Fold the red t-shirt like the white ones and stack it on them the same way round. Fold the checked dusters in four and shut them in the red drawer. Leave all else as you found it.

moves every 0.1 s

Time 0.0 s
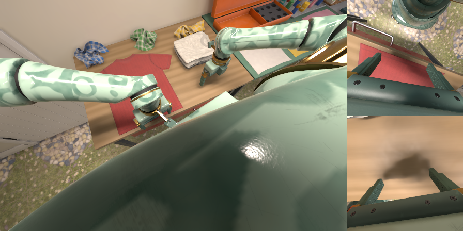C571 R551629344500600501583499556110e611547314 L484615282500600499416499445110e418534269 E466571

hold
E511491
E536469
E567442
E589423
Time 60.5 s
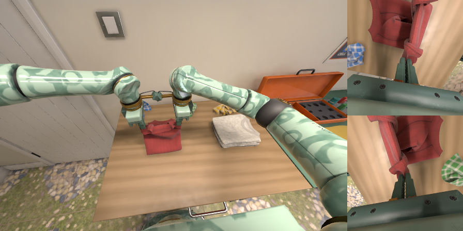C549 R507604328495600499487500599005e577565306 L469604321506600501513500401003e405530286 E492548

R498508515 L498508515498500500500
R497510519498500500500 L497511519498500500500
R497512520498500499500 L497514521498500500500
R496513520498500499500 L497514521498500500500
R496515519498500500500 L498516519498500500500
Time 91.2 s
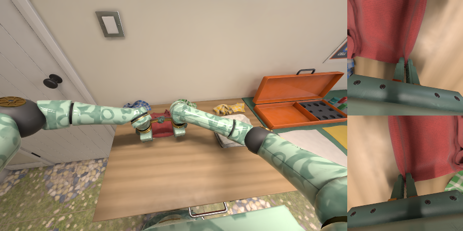C549 R505637337493598517481482596007e574585295 L471638329503598518516517403007e413549289 E492548

R502473496496502499500 L500472497497501500500
R502473496 L500472496497501500500
R501473496497501500500 L500473496497501500500
R501473495497501500500 L500473496497500500500
R501473495497501499500 L500472496497500500500
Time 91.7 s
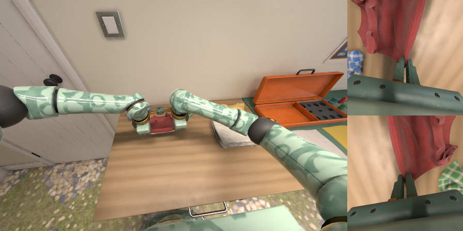C549 R506623335493599512483487598007e575578300 L471624328503599513515512402007e410540289 E492548

R502473495498501499500 L500472496
R502473495498501499500 L501473496498501500500
R501473494498501499500 L501473495498501500500
R501473494498501500500 L501473495498501500500
R501473494498501500500 L500473495498501500500
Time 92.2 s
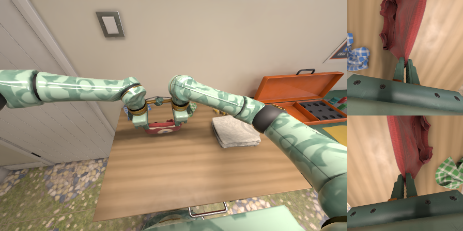C549 R506609332494599509485490598007e576568304 L471609326504599510514509401007e408531288 E492548

R502473494497501499500e501481507 L500473495497500500500
R502473494497501499500e500481507 L500473495
R501473493e501479506 L501473494498500500500
R501473493498500500500e501477506 L501472494498501500500
R502473493498500499500e501477505 L501472493498501499500
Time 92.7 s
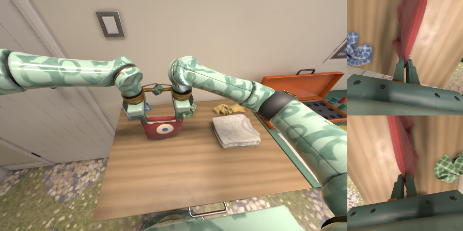C549 R507595329494600505486494599007e577558307 L471595323504600506513506401007e407523286 E492548

R502473493497501499500e501477505 L501474493497500500500
R501473492e501477504 L501474494
R502474492498500500500 L501473494498500500500
R502473492498500500500 L501473493498500499500
R501474492497501499500 L500474492498500500500
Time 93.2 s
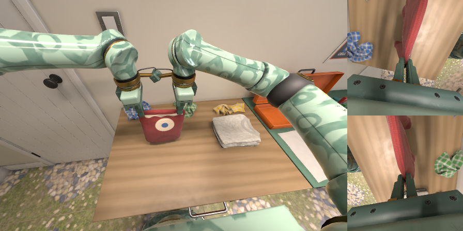C549 R507581325494600502487498599007e578546309 L472581320505600502513502401007e406515283 E492548

R501479493 L500479493498500500500
R501485494 L501485495
R501491497499500500500 L501491498499500500500
L500496499
hold
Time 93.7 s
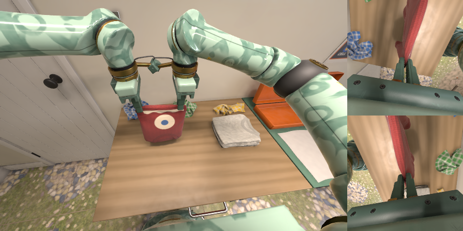C549 R508574323495600499488500599007e578539310 L472574318505600500513500401007e406512282 E492548

hold
hold
hold
hold
hold
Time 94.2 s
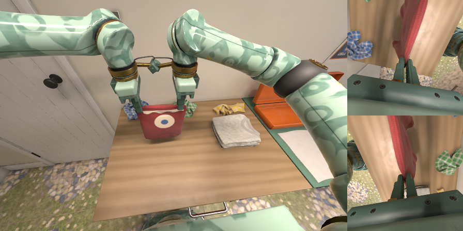C549 R507574323495600499488500599007e578539310 L472574318505600500513500401007e406512282 E492548

hold
hold
hold
hold
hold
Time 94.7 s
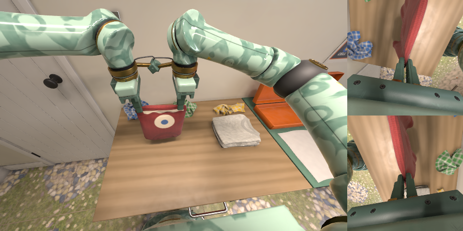C549 R507574323495600499488500599007e578539310 L472574318505600500513500401007e406512282 E492548

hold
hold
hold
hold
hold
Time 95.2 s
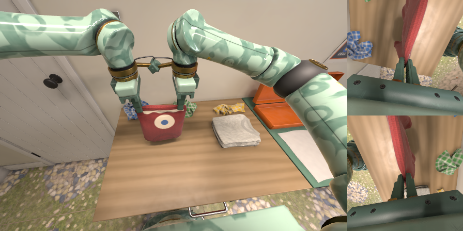C549 R507574323495600499488500599007e578539310 L472574318505600500513500401007e406512282 E492548

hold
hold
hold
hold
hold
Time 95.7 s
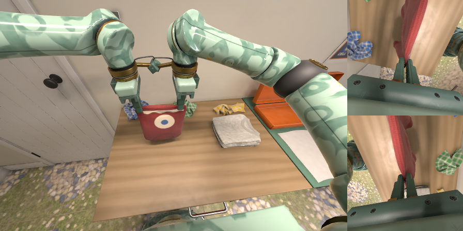C549 R507574323495600499488500599007e578539310 L472574318505600500513500401007e406512282 E492548

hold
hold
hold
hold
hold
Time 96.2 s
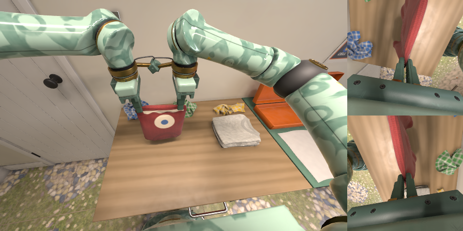C549 R507574323495600499488500599007e578539310 L472574318505600500513500401007e406512282 E492548

R503499502501497500500 L503499498500498500500
R505499505501494500500 L506498497500494500500
R508498508501490500500 L510498496500491499500
R510498510501488500500 L513497496500488499500
R510498511502487500500 L514497496500487499500
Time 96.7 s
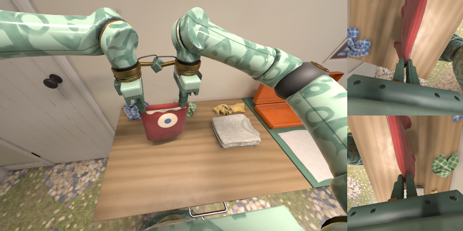C549 R510573326495600500475499597007e580540309 L476574317506600501525499403007e408512283 E492548

R510498512502487500500e503510499 L515497496500487499500
R510498511502487500500e503509499 L515497495500487498500
R509498511502486500500e506503498 L515497496500486498500
R509497511502486500500e506498498 L516497496500486498500
R509498511502487500500e504500499 L517497496499487499500
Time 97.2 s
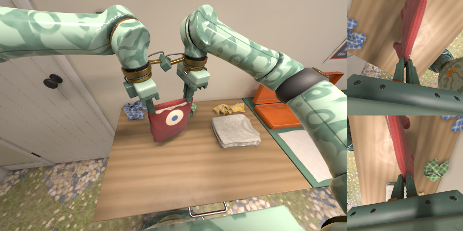C549 R515573332494600502452496588007e582543308 L484573315508600503548499412007e413512285 E492548

R508498511502487500500e503503499 L517498496499487499500
R508498511502487500500e503501499 L517498497499487498500
R507497511502487500500e504498499 L518497497500487498500
R507498510502487500500 L518497497500487498500
R507498510502486500500 L518498498500486498500
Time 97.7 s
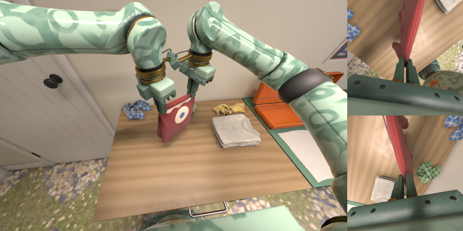C549 R519572338493600503433493574007e584543308 L493572314510599504567496426007e419512287 E492548

R506498510502486500500e502501499 L518498498499486498500
R506498509502487500500e501497500 L519498498499487499500
R506497509502487499500e502500499 L519498498499487499500
R506498509502487499500e500502500 L520498499499486498500
R505498508502487500500e501500500 L520498499500487498500
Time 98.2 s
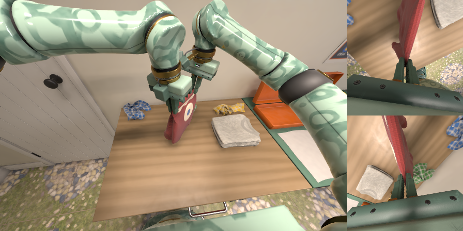C549 R523571343493600505417491555007e584544308 L503571313511599504583493445007e427513290 E492548

R505498508502487500500e503498499 L520498499500487498500
R505497508502487500500 L520497499499487498500
R505498507502487500500 L520497500499487498500
R504498507503487499500 L520498501499487498500
R505498507503487499500e501500500 L520498501499486497500
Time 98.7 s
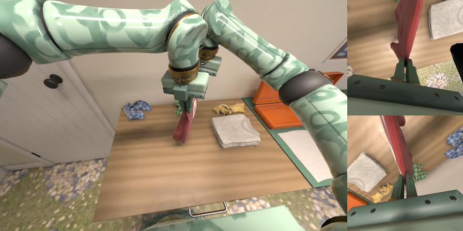C549 R525570347492599506406490533007e585545308 L514570313512599506594490467007e437513291 E492548

R505498506502486500500e503497500 L520498502499486497500
R505497505502486500500 L521498502499487498500
R504497505502487499500 L521498502499487498500
R504498505502487499500 L521497502499487498500
R503498504502487499500 L520498503499487498500
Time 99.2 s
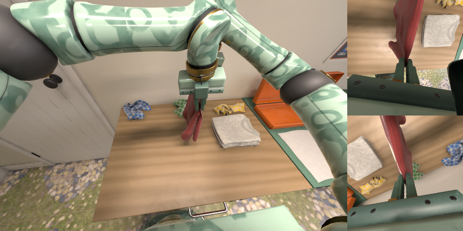C549 R528569350491599508401491509007e585544307 L524569315514599507599486491007e446514291 E492548

R504497504503487500500e503499499 L521498503499487498500
R504498504503487500500e503498499 L521498503499487497500
R503498503502489500500e502500499 L517498503499489498500
R502499501501492499500 L512499502500492498500
L506499501500496499500
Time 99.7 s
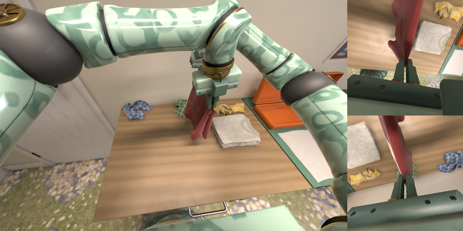C549 R529569352490599509401491488007e586545307 L534569317516598509598483512006e455516291 E492548

hold
hold
hold
hold
hold
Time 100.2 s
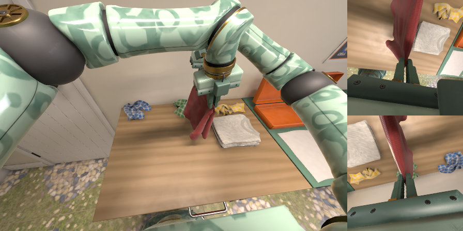C549 R530568352491599509401492487007e586545307 L534569317516598509598483512006e456516290 E492548

hold
hold
hold
hold
hold
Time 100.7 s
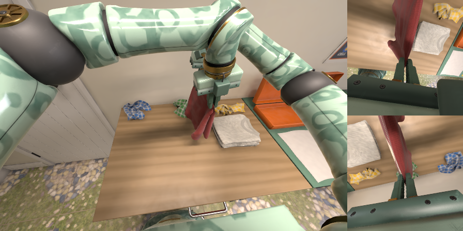C549 R530568352491599509401492487007e586545307 L534569317516598509598483512006e456516290 E492548

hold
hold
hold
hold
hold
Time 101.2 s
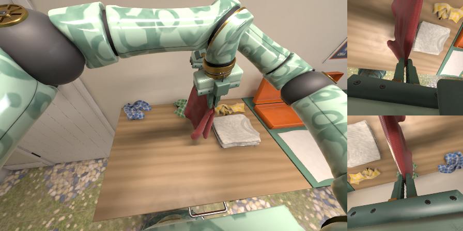C549 R530568352491599509401492487007e586545307 L534569317516598509598483512006e456516290 E492548

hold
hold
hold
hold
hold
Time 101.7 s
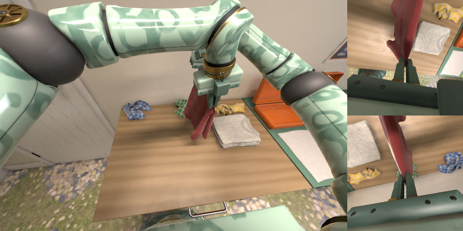C549 R530568352491599509401492487007e586545307 L534569317516598509598483512006e456516290 E492548

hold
B500499500
B500494500
R500499500 B500486499
B500477498
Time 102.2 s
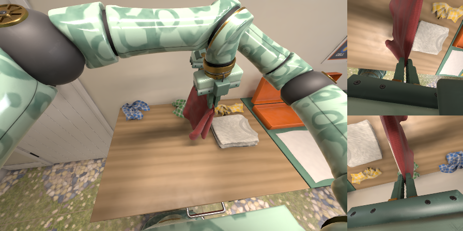C549 R530568353491599509401492487007e585545307 L534569317516598509598483512006e455516290 E492548

B500469498
B500463498
B500458498
B500452497
B500447497
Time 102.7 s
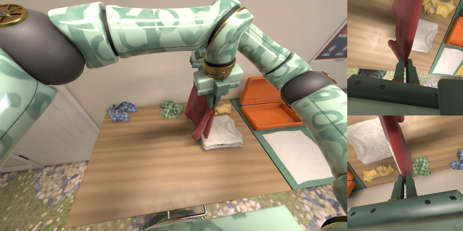C549 R530568353491599509401492487007e583545307 L534569317516598509598483512006e453516290 E492548

B500444497
B500443497
B500443496
B500443496
B500446497
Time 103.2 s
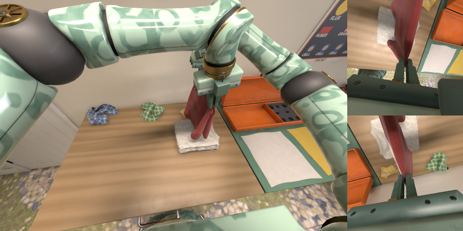C549 R529568353491599509401492487007e583545307 L534569317516598509598483512006e453516290 E492548

B500449497
B500453497
R499499499 B500458498
B500465498
B500472498
